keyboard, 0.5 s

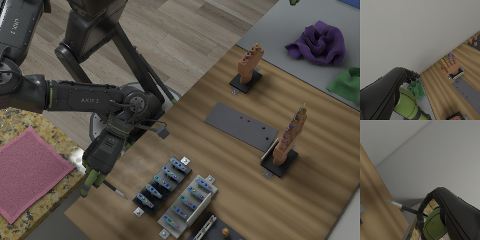R -240 844 372, -40 89 -23, -28 -35 -89, 25, tips 17 39 107, 18 56 110, 3 103 123, -10 43 56, -22 42 51. L 196 556 723, 0 100 0, -77 0 64, 96, tips 15 12 123, 21 -106 124, 4 -106 125, -13 -107 122, -28 -104 102. Base. Camera 1757, -4 84 54, 100 4 0

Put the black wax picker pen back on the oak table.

R> a8 f45 w4 k8 e6 l18 x15
